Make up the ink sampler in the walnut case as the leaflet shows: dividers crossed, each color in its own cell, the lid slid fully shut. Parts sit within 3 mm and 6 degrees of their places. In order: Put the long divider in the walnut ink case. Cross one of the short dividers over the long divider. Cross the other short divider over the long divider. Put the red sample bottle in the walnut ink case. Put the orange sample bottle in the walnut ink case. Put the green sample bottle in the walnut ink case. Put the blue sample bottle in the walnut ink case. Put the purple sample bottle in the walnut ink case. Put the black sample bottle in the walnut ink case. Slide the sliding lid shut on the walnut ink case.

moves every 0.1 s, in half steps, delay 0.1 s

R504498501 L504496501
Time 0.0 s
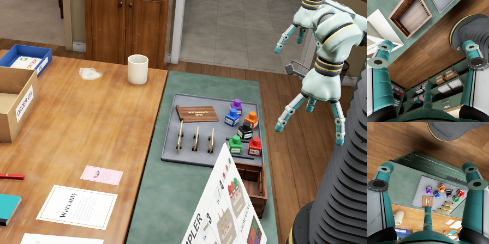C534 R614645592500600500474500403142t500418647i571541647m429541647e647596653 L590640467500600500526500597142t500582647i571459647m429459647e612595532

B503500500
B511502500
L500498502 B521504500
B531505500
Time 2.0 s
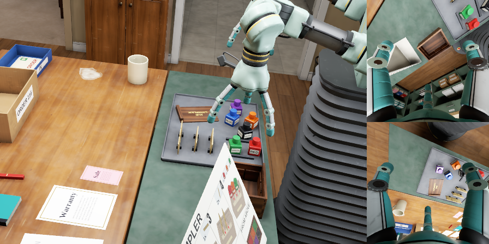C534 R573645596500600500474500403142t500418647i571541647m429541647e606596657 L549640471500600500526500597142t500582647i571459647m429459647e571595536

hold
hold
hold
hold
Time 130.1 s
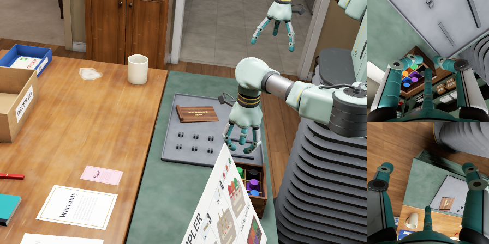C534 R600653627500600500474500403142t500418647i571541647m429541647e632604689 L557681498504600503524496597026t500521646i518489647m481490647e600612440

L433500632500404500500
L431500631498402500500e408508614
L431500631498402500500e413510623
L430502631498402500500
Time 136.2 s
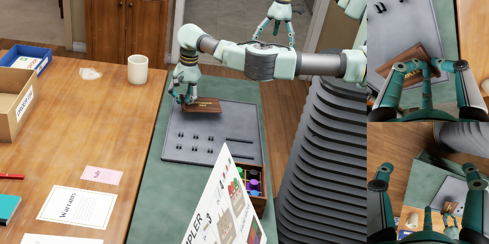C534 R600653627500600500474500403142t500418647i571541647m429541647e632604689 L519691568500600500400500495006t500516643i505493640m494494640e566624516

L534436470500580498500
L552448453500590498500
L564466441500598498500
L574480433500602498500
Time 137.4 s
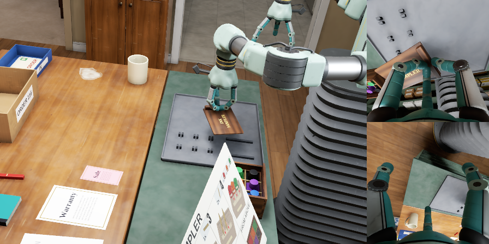C534 R600653627500600500474500403142t500418647i571541647m429541647e632604689 L547681543500600500488500599006t500516643i505493640m494494640e571610480

L552496455500556498500
L554498454498542498500
L566498442500528498500
L582500426
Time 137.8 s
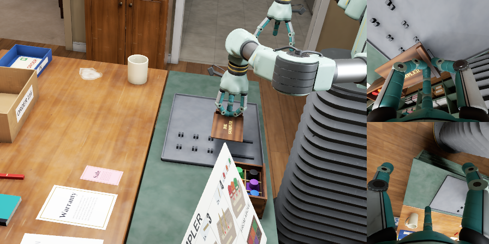C534 R600653627500600500474500403142t500418647i571541647m429541647e632604689 L555681536500600500518500598006t500516643i505493640m494494640e575608471

L589508422500506500500
L579518430
L558522452
L534518474
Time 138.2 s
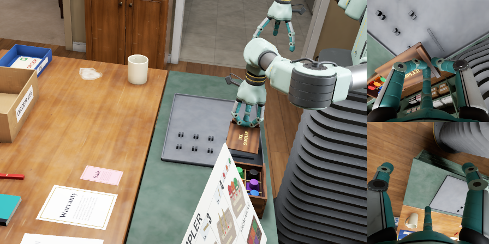C534 R600653627500600500474500403142t500418647i571541647m429541647e632604689 L567682525500600500522500597006t500516643i505493640m494494640e582609459

L516508489
hold
hold
hold
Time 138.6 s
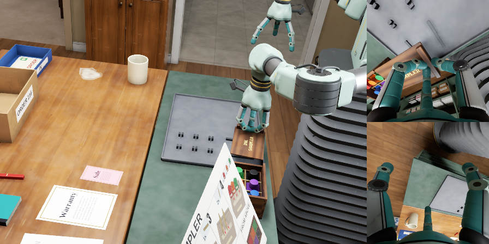C534 R600653627500600500474500403142t500418647i571541647m429541647e632604689 L570684523500600500522500597006t500516643i505493640m494494640e584611456

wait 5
L502498502
hold
hold
hold
L505506497498506500500
L505514493498510500500
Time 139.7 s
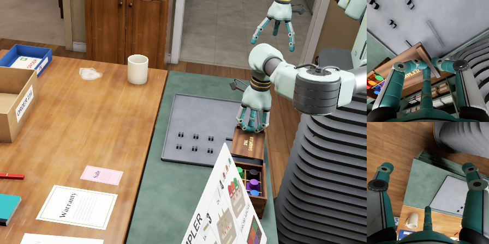C534 R600653627500600500474500403142t500418647i571541647m429541647e632604689 L569685523500600500522500597006t500516643i505493640m494494640e584611456

L506516489498510500500
L505512487
L504510489500504500500
L506510491
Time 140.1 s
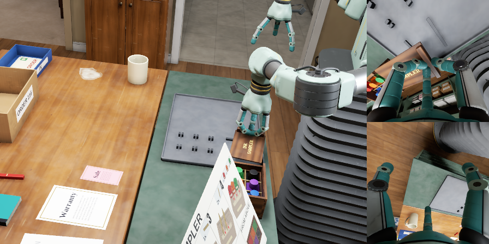C534 R600653627500600500474500403142t500418647i571541647m429541647e632604689 L570687521500600499527501596006t500516643i505493640m494494640e584611455

L509508496
L513504496
L508498491500498502500
L499496484500494502500
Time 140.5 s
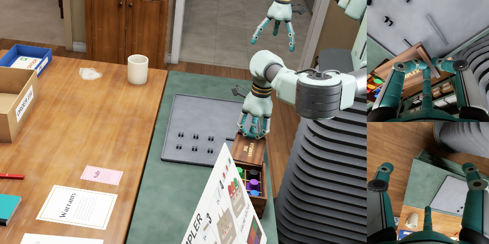C534 R600653627500600500474500403142t500418647i571541647m429541647e632604689 L571689520500600499527501596006t500516644i505493640m494494640e585612454

L486496479500486502500
L480496480500480502500
L480496486500482502500
hold
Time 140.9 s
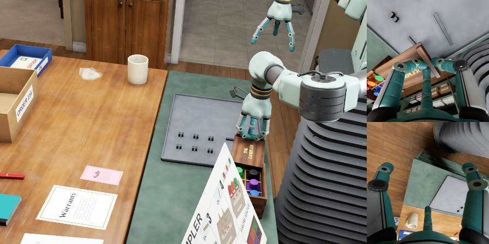C534 R600653627500600500474500403142t500418647i571541647m429541647e632604689 L569688518500600499521501598006t500516644i505493640m494494640e587613452

hold
hold
hold
L497496483500498500500
L491496464500494500500
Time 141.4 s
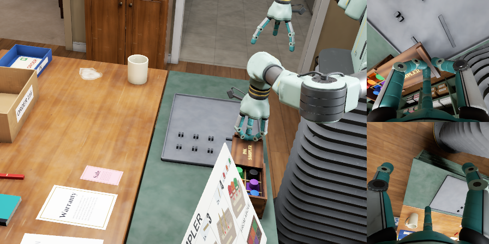C534 R600653627500600500474500403142t500418647i571541647m429541647e632604689 L568688517499600499517501598006t500516644i505493640m494494640e587613452

L488496437
L488496416
L488498404
L489498400
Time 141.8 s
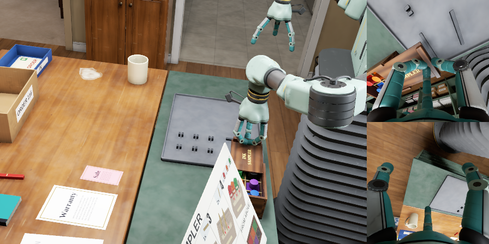C534 R600653627500600500474500403142t500418647i571541647m429541647e632604689 L566688509499600499515501599006t500516643i505493640m494494640e592613446

L488498404
L491496413
L494498427
L497498444
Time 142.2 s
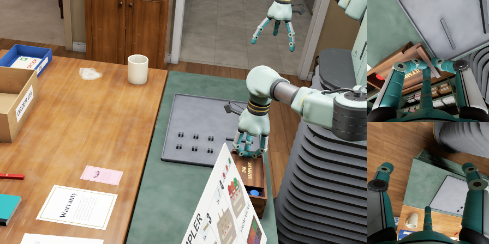C534 R600653627500600500474500403142t500418647i571541647m429541647e632604689 L564688494499600499515501599006t500516644i505493640m494494640e602614437

L497498461
L499498473
L499498484
hold
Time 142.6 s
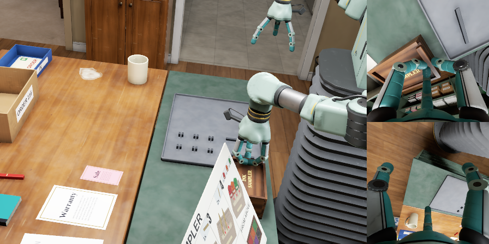C534 R600653627500600500474500403142t500418647i571541647m429541647e632604689 L563688487499600499515501599006t500516644i505493640m494494640e607614434

hold
hold
hold
Lt500485492i487510490m513510490
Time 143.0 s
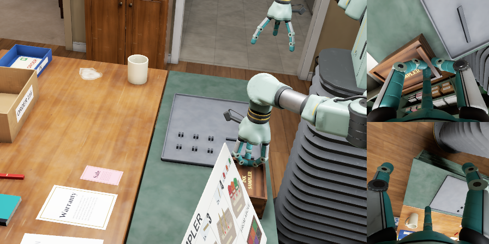C534 R600653627500600500474500403142t500418647i571541647m429541647e632604689 L563688486499600499515501599006t500517644i505494641m494494640e608614434

Lt500495498i495504497m505503497
Lt500501500i501500500m499500500
Lt500502500i502499500m498499500
L502498500500500500500t500502500i503498500m498498500
hold
Li501499500m499499500
Lt500500499
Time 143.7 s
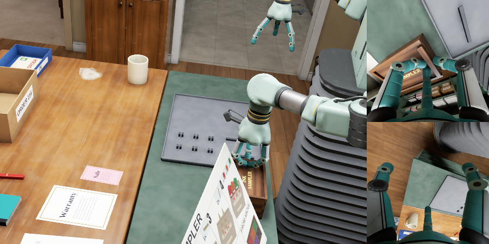C534 R600653627500600500474500403142t500418647i571541647m429541647e632604689 L563688486499600499515501599013t500520644i509492641m492492641e608614434

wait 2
L502494500
L502478500
L502458500
L502426502
L504402503t500500501i503499501m497499501
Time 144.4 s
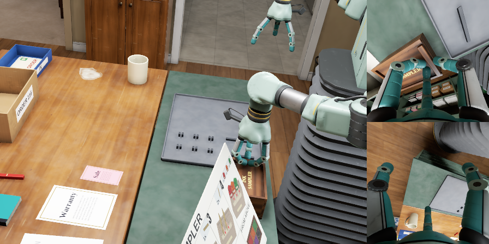C534 R600653627500600500474500403142t500418647i571541647m429541647e632604689 L563686486499600499515501599014t500520644i509492641m491492641e608614433

L504388503t500501502i508497504m493498504
L504392503t500503502i510497504m491497504
L504422503t500503502i508497504m492497504
Lt500503501i506498502m494498502
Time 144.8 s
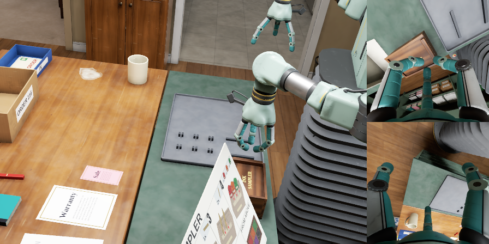C534 R600653627500600500474500403142t500418647i571541647m429541647e632604689 L563671486499600499515501599023t500522645i515490644m485490644e610610433

L502480500
Lm497499501
hold
hold
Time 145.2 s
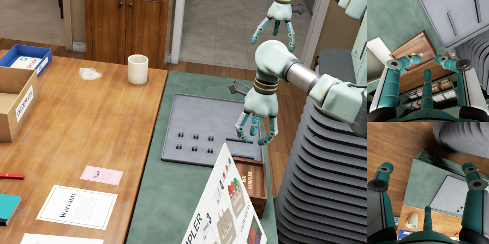C534 R600653627500600500474500403142t500418647i571541647m429541647e632604689 L563666486499600499515501599032t500525646i521488646m480488646e609609433

hold
hold
hold
hold
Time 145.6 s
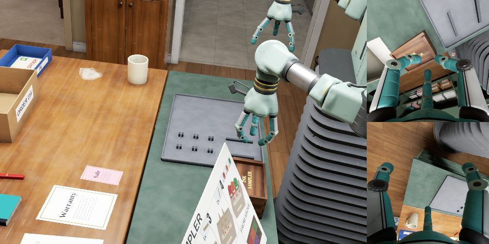C534 R600653627500600500474500403142t500418647i571541647m429541647e632604689 L563666486499600499515501599033t500525646i521488646m479487646e609609433

hold
hold
hold
hold
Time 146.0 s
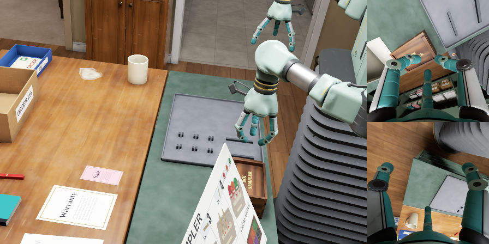C534 R600653627500600500474500403142t500418647i571541647m429541647e632604689 L563666486499600499515501599033t500525646i521488646m479487646e609609433

done
